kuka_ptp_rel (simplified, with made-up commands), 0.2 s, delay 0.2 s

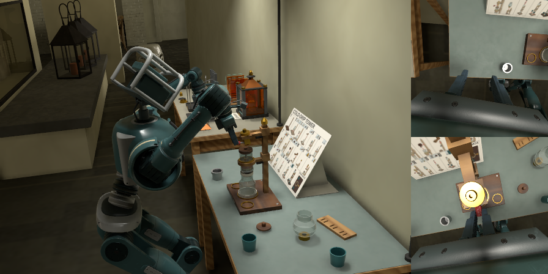R joints 138 13 -106 108 117 -74 86, 378 8 272, 30 1 -95, 1 -100 0, 12. L joints 133 91 -97 121 102 -108 23, 332 403 269, 25 -3 -97, -16 -99 -1, 52. Torso joints 252. Base. Camera 49 -1575 897, 12 93 -35, 99 -16 -7

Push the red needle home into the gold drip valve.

R: GRIP(0.0)
SET_base({forward -0.4, left 0.0, turn_left 0.00})
